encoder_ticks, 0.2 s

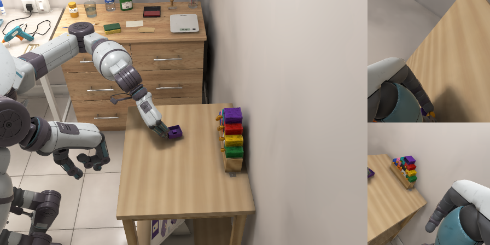R joints 153 72 -63 117 106 -97 28, 544 -314 1209, 0 0 -100, 91 42 0, 11, tips 22 36 153, 23 80 155, 8 54 93. L joints 117 65 -78 128 65 -50 -6, 702 162 839, 44 9 -89, -38 92 -9, 0, tips 21 -44 153, 24 -73 155, 9 -54 88. Torso joints 239. Base. Camera 744 -831 1834, 3 72 -69, 100 -5 -1
3794,2867,1333,3383,3258,944,2363,11,22,36,153,23,80,155,8,54,93,3377,2785,1157,3500,2786,1484,1981,0,21,-44,153,24,-73,155,9,-54,88,239,0,0,2048

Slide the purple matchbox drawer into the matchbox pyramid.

3794,2867,1333,3383,3257,945,2363,11,21,35,153,23,80,155,8,54,93,3379,2785,1159,3499,2789,1483,1980,0,22,-51,151,25,-66,153,9,-54,84,239,0,0,2048
